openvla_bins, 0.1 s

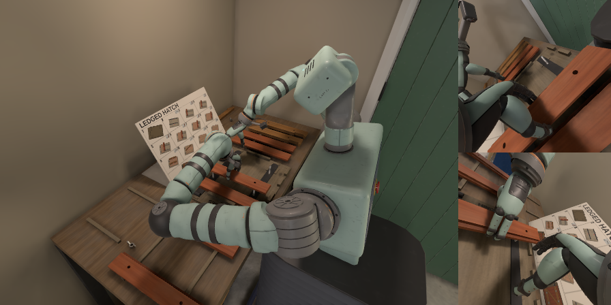R 17 -23 1016, -2 80 60, -95 17 -27, 70, tips 13 -2 105, 18 81 105, 3 81 105. L 15 83 943, -6 84 53, -52 43 -74, 52, tips 13 -7 105, 17 -72 105, 3 -73 105. Base. Camera 713, 1 -80 -60

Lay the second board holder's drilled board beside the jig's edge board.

128 128 128 128 128 128 222 128 128 128 128 128 128 128 128 128 129 129 129 128 129 129 119 128 128 128 128 128 128 128 128 128 128 128 128
